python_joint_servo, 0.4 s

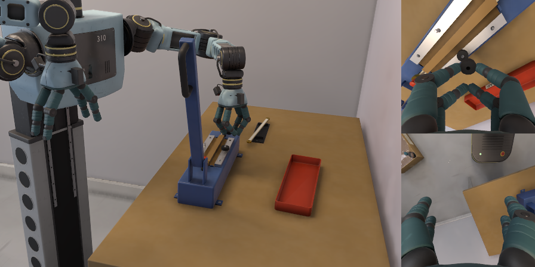R joints -3 120 24 132 -55 84 137, 329 -261 305, 0 0 -100, 0 100 0, 112, tips 19 -66 131, 19 66 131, -19 66 131, -19 -66 131. L joints 60 67 -62 119 -103 89 115, 435 258 145, 10 -5 -99, 40 92 -1, 19, tips 19 18 131, 19 -17 131, -19 -6 127, -19 7 127. Torso joints 709. Base. Camera 1034 -813 640, -51 77 -38, 82 57 3
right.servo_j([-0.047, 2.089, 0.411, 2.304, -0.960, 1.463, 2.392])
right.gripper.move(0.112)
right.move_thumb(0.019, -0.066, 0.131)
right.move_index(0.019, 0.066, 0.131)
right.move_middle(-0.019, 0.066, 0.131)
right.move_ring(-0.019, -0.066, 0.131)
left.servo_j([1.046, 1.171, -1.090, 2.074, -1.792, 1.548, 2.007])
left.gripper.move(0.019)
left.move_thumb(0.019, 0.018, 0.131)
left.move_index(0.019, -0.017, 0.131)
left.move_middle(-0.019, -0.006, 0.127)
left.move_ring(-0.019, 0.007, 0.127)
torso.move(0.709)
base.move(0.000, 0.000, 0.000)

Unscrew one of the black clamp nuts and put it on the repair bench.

right.servo_j([-0.045, 2.088, 0.410, 2.305, -0.959, 1.464, 2.393])
left.servo_j([1.017, 1.034, -1.148, 1.705, -1.789, 1.440, 1.011])
left.gripper.move(0.003)
left.move_thumb(0.019, 0.007, 0.127)
left.move_index(0.019, -0.001, 0.124)
left.move_middle(-0.019, -0.003, 0.125)
left.move_ring(-0.019, 0.004, 0.126)
